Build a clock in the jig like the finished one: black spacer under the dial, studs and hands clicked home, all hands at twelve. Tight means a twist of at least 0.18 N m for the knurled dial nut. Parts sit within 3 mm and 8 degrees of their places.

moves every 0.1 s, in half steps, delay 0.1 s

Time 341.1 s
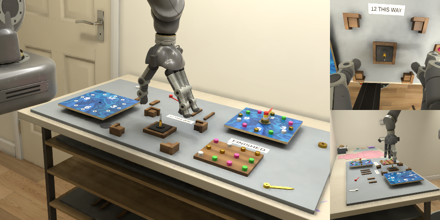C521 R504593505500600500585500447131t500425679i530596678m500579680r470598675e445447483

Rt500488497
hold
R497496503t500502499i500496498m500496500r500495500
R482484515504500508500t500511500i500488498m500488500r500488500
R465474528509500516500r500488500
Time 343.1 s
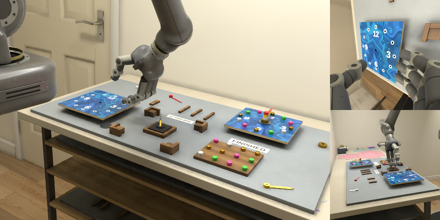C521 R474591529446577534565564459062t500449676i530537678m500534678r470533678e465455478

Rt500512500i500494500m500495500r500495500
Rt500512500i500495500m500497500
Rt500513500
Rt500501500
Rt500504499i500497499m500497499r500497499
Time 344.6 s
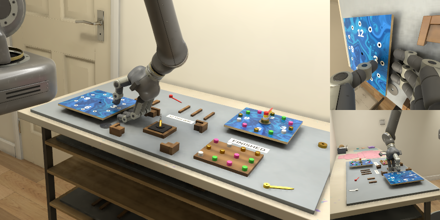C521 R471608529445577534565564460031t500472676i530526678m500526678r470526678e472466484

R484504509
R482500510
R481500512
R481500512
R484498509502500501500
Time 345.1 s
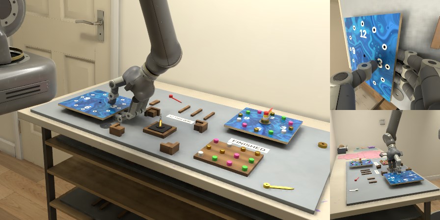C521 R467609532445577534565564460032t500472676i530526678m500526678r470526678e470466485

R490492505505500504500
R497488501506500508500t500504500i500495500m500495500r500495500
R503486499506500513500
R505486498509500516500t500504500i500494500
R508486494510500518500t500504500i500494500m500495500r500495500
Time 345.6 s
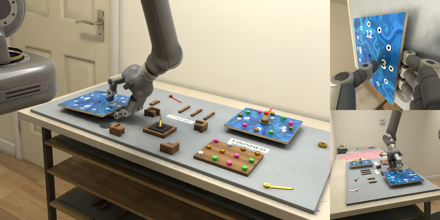C521 R465606533440571537560571463026t500474676i530523678m500523678r470523678e472467484

R511486493512500519500t500504500m500496500r500496500
R508486496511500517500t500504500
R505490498508500513500t500501499i500499499m500500499r500500499
R503494499t500504498i500497498m500498499r500499499
R501498498501500503500t500507497i500495498m500496498r500497498
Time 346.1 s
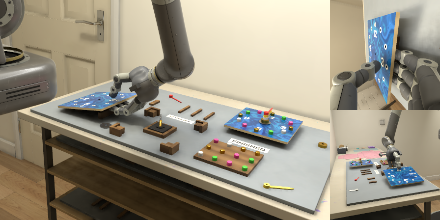C521 R467603532431558543549582470018t500479675i530519678m500519678r470519678e481472479

Rt500508497i500495498r500496499
Rt500505499i500496499m500497499
Rt500504499i500497499m500498500r500497500
Rm500498500
Rt500504499i500496499m500497499r500497499
Ri500495499m500497499r500497499
hold
Rm500497500
Rt500504499r500497500
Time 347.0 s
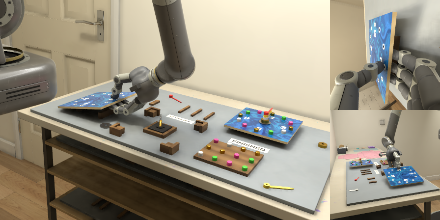C521 R467602532430557543549582470005t500486673i530514677m500514677r470514676e482472478

hold
R500498500502500501500t500511496i500493498m500494498r500494498
R499492502504502506500t500521489i500487495m500488495r500488495
R499486502507502511500t500526486i500484493m500485494r500485494
R500484500510500514500t500526486i500482493m500484494r500484494
R500484500510500514500
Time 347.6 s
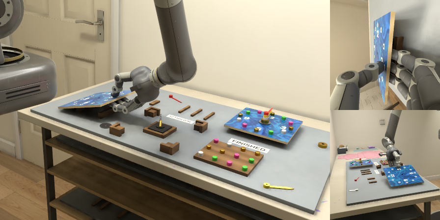C521 R466600532427552546544586473001t500488673i530512677m500512676r470512676e484474477

R500486500508500513500t500526485
R497480501507500511500
R499466502i500484493
R506454496
R518448485
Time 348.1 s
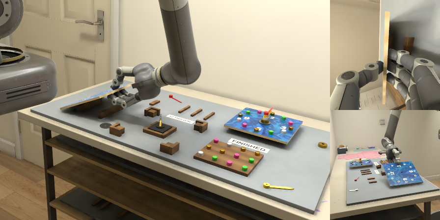C521 R467592532424543548536590478001t500488673i530511677m500511677r470512677e487472472

R536456475
R558474461
R570492452501498503500
R573500449
R573502449
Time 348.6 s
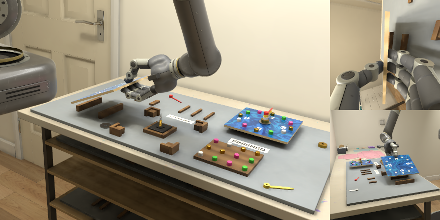C521 R480585523423543548536590478001t500488673i530511677m500511677r470512677e489470466

R571500449
R571500449
R573500449
R572500451
R572498451
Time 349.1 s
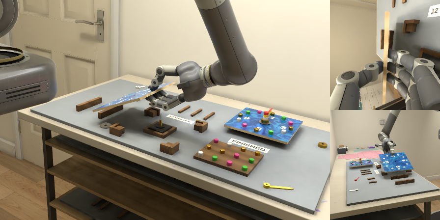C521 R503586507423543548536590478001t500488673i530511677m500511677r470512677e500478454

R570500452
R565502455
R553506463
R536510475500500500500
R522514485
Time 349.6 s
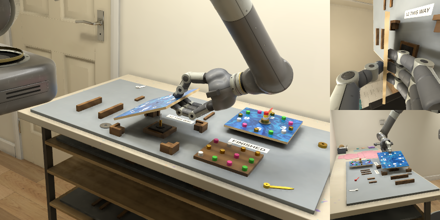C521 R519587496423543548536590478001t500488673i530511677m500511677r470512677e506486447

R509516493
R503512499500500500500
R497506501498502495500
R497500501493502489500
R497496501492500487500
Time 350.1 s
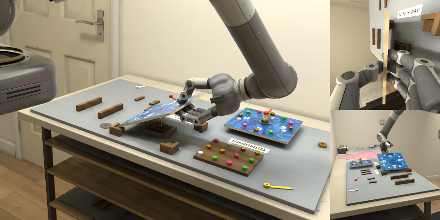C521 R520590495425546547539589476001t500488673i530511677m500511677r470512677e506488447

R497496501494500487500
R497498501496500492500
hold
hold
R500498500494500492500t500528483i500485494m500486494r500486494e485480520
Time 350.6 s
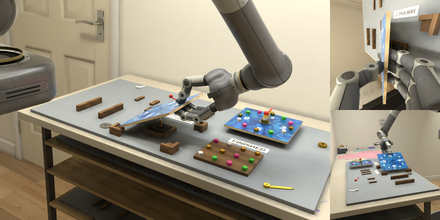C521 R520590495429553545545585472000t500488673i530511677m500511677r470512677e503481449

R497496501488500481500t500523487i500488495m500489495r500488495
R494494504486500478500t500518491i500491497m500492497r500491497
R495496502486500478500t500513494i500493497m500494498r500494498
R497496501486500478500t500510495i500494498m500495499r500495498
R497496501486500480500t500509496i500495498m500496498r500495498
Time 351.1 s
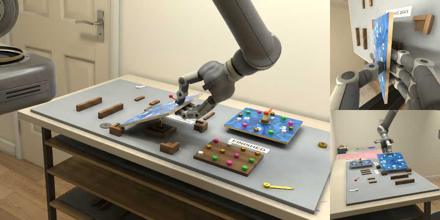C521 R519589495439569539559572464002t500488673i530512678m500513677r470513677e495471456

R497498501492498487500t500507497m500496498r500495498
Rt500506498i500495498m500496498r500495498
R502500501498500499500t500505498
Rt500505498i500495498m500496499r500496498
hold
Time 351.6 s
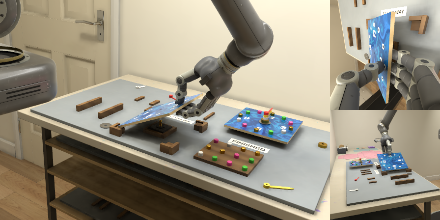C521 R519589496445576535564565460003t500488673i530513678m500514678r470514678e490466459

Rt500504498i500496498m500497499
R501504496
R502508494501500503500
R504514495504500506500t500504499
R505518498507500509500
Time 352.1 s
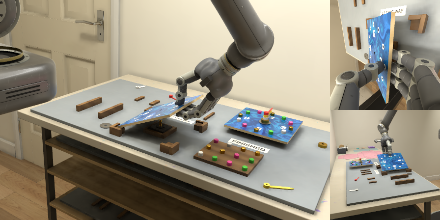C521 R520590495444575536563567461003t500487673i530513678m500514678r470514678e491467459

R505522498508500513500
R506524496508500513500
R505526498508500513500
R503526497508500513500
R501524496509500512500
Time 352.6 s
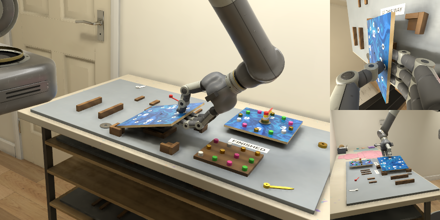C521 R521598494434563541554578467003t500487673i530513678m500514678r470515678e501481454

R503520499507500509500
R503512499502502505500
hold
R497498501500500500500
hold
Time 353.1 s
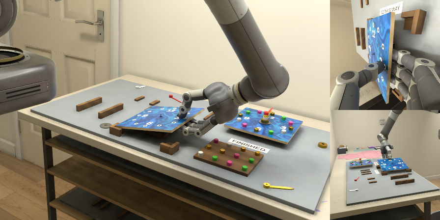C521 R521600494431558544550581469003t500487673i530513678m500514678r470515678e504486452

R500500500
R502502501
R502504501
R502508501501500503500
R502510501502500505500
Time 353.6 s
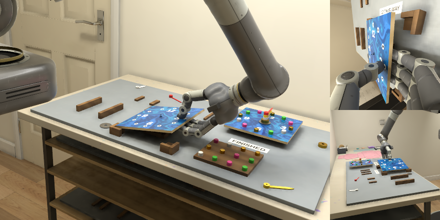C521 R522601494431558543549581470003t500487673i530513678m500514678r470515678e504487453

R503512499502500505500
R501512498502500505500
R501510498502500505500
R501508498503500503500
R500504500504500501500
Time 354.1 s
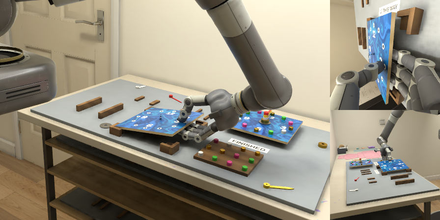C521 R522604494428553545545585472004t500487673i530514678m500514678r470514677e507494451

R500502500
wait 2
Rt500503499i500496499r500498500
Rt500501500i500499500m500499500r500499500
Rt500499500i500501500m500501500r500501500
Rt500498500i500502500m500502500r500502500
Rt500496500i500503499m500503499r500503499
Rt500497500
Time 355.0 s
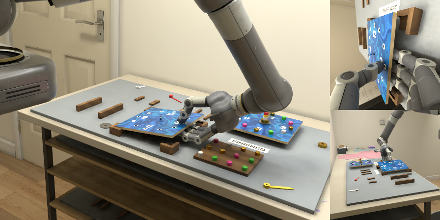C521 R522604494428552545545585473008t500485674i530516678m500516678r470516678e507495450

Rm500502500
hold
R500500500498500499500t500495500i500505500m500505500r500504500
R497502503494500494500t500490501i500510500m500508500r500509501
R494506506490500486500t500490502i500510500r500510501
R489508507488498481500t500492502i500505500m500505500r500509501
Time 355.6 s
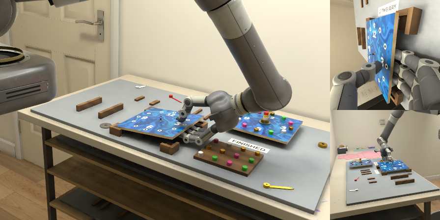C521 R522605494429554544546584471019t500480674i530522678m500522678r470522678e507493451

R489510507486498478500t500495501m500502500
R491508507486500478500t500497501i500499500m500501500r500499500
R492508506486500478500
R492506504490500482500m500499500
R495504502493500489500
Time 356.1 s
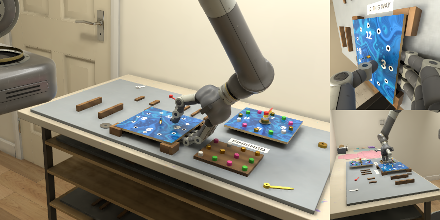C521 R519608496442573536563568461033t500472676i530527678m500528678r470528678e498480461

R505502498496500494500r500499500
R513502492
R519500488
R522498485
R519494488
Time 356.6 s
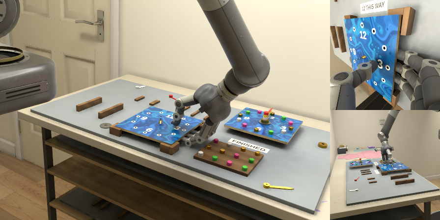C521 R521609494445577534565564460032t500472676i530527678m500527678r470527678e497479461

R511486493498500495500
R503472497492500487500
R497458501488500481500
R492452506483500475500
R488452509479500469500
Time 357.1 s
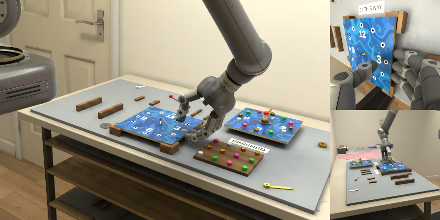C521 R524603493452583530570556456032t500472676i530527678m500527678r470527678e492472463

R484460509473498461500e402418538
R482470510468498453500e396420531
R481480512470500453500e399438535
R483488513475500457500e408462540
R491494507484500473500e441482528
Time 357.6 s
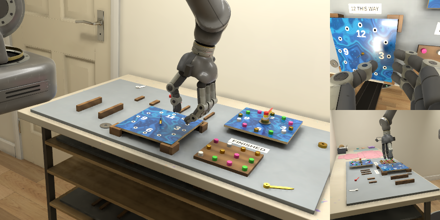C521 R521593495491599505584510447032t500472676i530527678m500527678r470527678e462449474

R499498504493498489500e477496511
hold
hold
R502504526
R507508551
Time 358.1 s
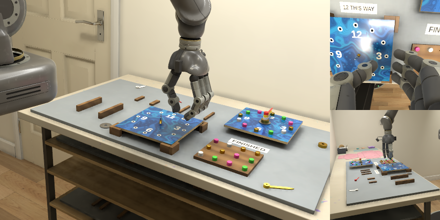C521 R520593496500600500585500448032t500472676i530527678m500527678r470527678e459449476

R514512569
R515514577500502500500
R515514579
R515516579500500500500
R517518578
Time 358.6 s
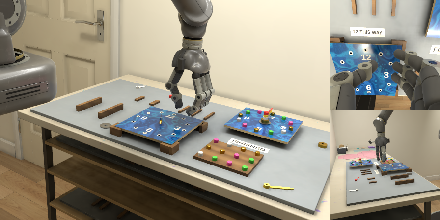C521 R523596514499600500585500447032t500472676i530527678m500527678r470527678e460458485

R518520576
R514530564
R511540548
R505538523
R499530502
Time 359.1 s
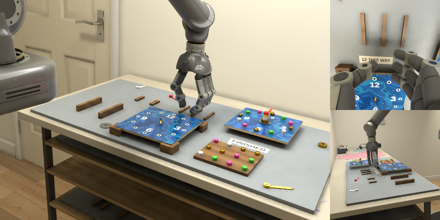C521 R528605534499600499585500447032t500472676i530527678m500527678r470527678e463473495

R496516494
R496506492
R498500495
R498500495
hold
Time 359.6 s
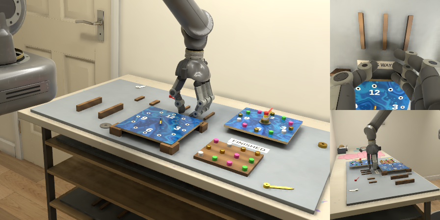C521 R527608532499600500585500447032t500472676i530527678m500527678r470527678e463473495

R499500497
hold
R499498497
hold
hold
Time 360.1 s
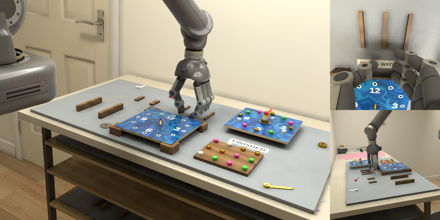C521 R526608532500600500585500447032t500472676i530527678m500527678r470527678e463473495

hold
R501498503
R504492506
R504480506
R502468505
R501462503
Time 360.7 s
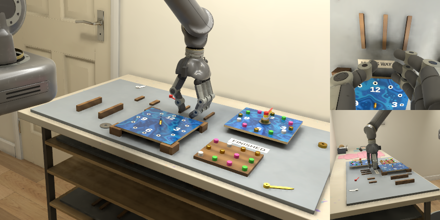C521 R527606533499600500585500447032t500472676i530527678m500527678r470527678e463472495

R500466500
R500480500
hold
R500500500
hold
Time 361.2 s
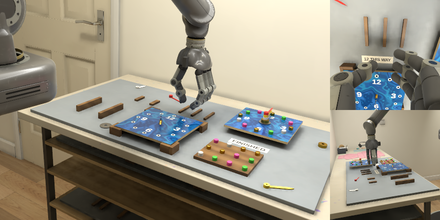C521 R527599533499600500585500447032t500472676i530527678m500527678r470527678e461468493

Rt500499500
Rt500490504i500515504m500509503r500513503
Rt500470507i500545504m500530506r500545504
Rt500450504i500578491m500551503r500578491
Rt500446497i500580477m500553497r500581477
Rt500460494m500537494
Rt500476493r500526484
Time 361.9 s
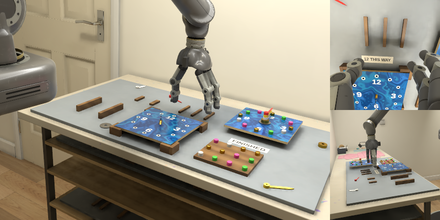C521 R527599533499600500585500447118t500431682i530597675m500572683r470596675e461468493

Ri500511492r500511492
Rt500495498r500505496
R498498499t500502499m500497499
R491494497500502500500t500511500m500489500
R483490494500504500500m500489500
